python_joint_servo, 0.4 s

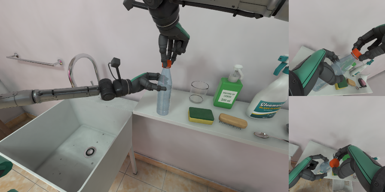R joints 119 -4 -90 64 -103 94 -98, 525 111 1254, 2 1 -100, 96 -27 2, 23, tips 13 27 123, 24 65 125, 7 64 125, -10 43 56, -22 42 51. L joints 84 72 -94 114 60 4 106, 528 118 1162, 15 -98 -15, -99 -15 -1, 47, tips 15 -12 124, 24 -73 126, 6 -75 126, -10 -43 56, -22 -42 51. Torso joints 333. Camera 103 33 1406, 76 30 -58, 36 -93 -2
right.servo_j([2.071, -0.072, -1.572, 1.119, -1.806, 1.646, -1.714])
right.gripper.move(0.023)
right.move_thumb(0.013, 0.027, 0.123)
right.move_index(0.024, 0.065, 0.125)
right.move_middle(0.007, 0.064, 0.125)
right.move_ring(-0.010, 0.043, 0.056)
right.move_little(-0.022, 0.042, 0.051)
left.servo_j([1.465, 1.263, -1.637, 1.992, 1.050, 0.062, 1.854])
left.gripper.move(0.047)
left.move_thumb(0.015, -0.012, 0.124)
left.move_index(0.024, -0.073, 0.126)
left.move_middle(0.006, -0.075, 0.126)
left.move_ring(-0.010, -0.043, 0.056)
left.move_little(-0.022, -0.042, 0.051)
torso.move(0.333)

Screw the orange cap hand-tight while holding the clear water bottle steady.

right.servo_j([2.071, -0.072, -1.573, 1.119, -1.806, 1.645, -1.715])
right.gripper.move(0.008)
right.move_thumb(0.030, 0.065, 0.105)
right.move_index(0.021, 0.046, 0.117)
right.move_middle(0.005, 0.046, 0.116)
right.move_little(-0.021, 0.041, 0.051)
left.servo_j([1.419, 1.262, -1.587, 1.991, 1.065, 0.046, 1.828])
left.gripper.move(0.032)
left.move_thumb(0.014, -0.041, 0.118)
left.move_index(0.022, -0.058, 0.122)
left.move_middle(0.006, -0.058, 0.120)
left.move_ring(-0.010, -0.042, 0.056)
left.move_little(-0.021, -0.041, 0.052)
